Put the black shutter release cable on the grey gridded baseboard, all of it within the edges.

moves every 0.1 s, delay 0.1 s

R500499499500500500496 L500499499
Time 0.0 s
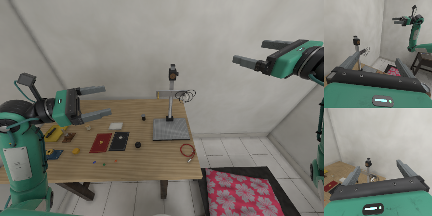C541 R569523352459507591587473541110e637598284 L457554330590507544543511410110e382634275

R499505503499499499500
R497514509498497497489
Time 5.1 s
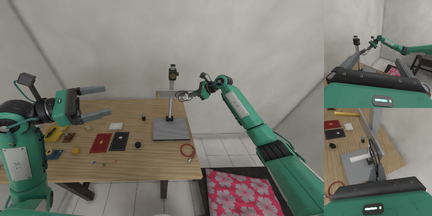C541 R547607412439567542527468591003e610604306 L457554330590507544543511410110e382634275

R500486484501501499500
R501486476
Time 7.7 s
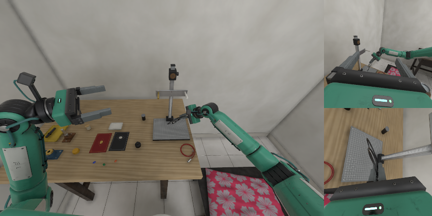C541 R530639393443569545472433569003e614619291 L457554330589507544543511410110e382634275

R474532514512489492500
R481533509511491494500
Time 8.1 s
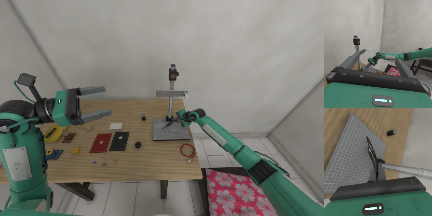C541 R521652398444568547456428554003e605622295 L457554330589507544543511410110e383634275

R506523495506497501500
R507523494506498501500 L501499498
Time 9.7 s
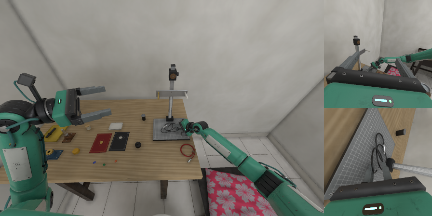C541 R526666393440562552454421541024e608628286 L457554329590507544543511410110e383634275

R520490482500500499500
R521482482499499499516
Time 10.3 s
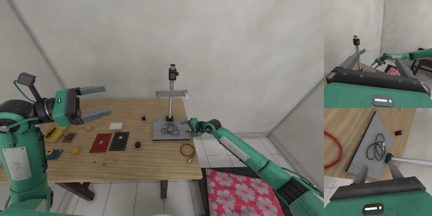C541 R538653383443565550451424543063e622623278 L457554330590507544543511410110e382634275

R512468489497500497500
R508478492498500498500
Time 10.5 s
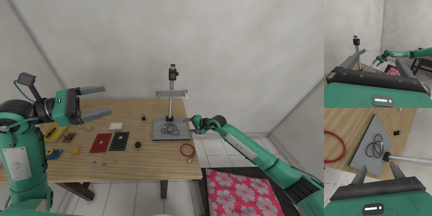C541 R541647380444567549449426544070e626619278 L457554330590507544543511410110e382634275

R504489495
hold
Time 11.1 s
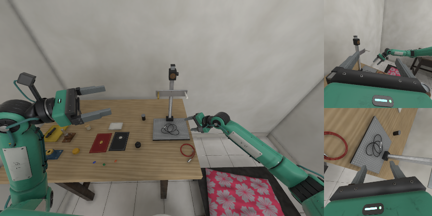C541 R543641378446569547448428545070e629616278 L457554330590507544543511410110e382634275

R500499500
hold
hold
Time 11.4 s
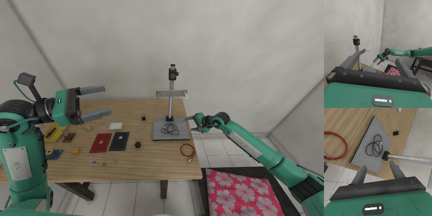C541 R543641379446569547448428545070e629616278 L457554330590507544543511410110e382634275

hold
hold
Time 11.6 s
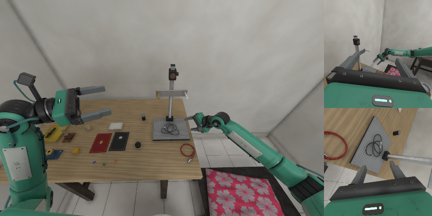C541 R543641379446569547448428545070e629616278 L457554330590507544543511410110e382634275

hold
hold
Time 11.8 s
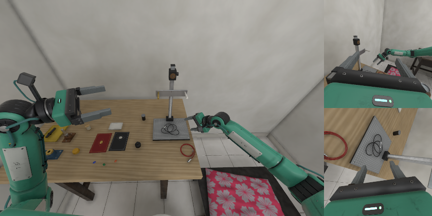C541 R543641379446569547448428545070e629616278 L457554330590507544543511410110e382634275

hold
hold
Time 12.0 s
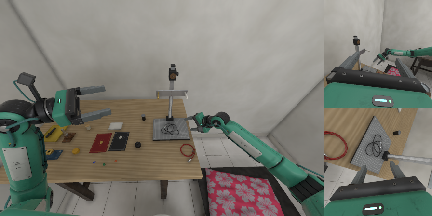C541 R543641379446569547448428545070e629616278 L457554330590507544543511410110e382634275

hold
hold
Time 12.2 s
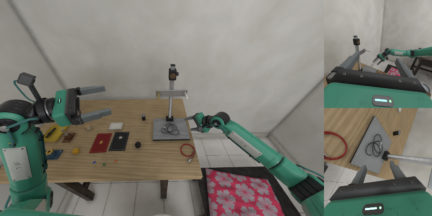C541 R543641379446569547448428545070e629616278 L457554330590507544543511410110e382634275

done
